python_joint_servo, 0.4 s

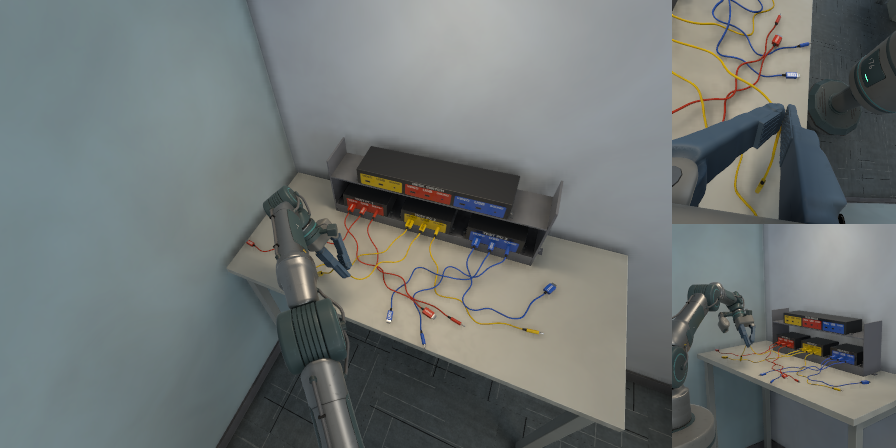R joints -38 60 43 -26 106 -42, 591 305 115, -12 -63 -77, -98 18 0, 2. Torso joints 26. Base. Camera 151 27 945, 54 34 -77, 38 -91 -13
arm.servo_j([-0.664, 1.053, 0.756, -0.458, 1.859, -0.732])
arm.gripper.move(0.002)
torso.move(0.026)
base.move(0.000, 0.000, 0.000)

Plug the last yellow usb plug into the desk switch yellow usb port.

arm.servo_j([-0.638, 1.003, 0.946, -0.448, 1.720, -0.683])
arm.gripper.move(0.000)
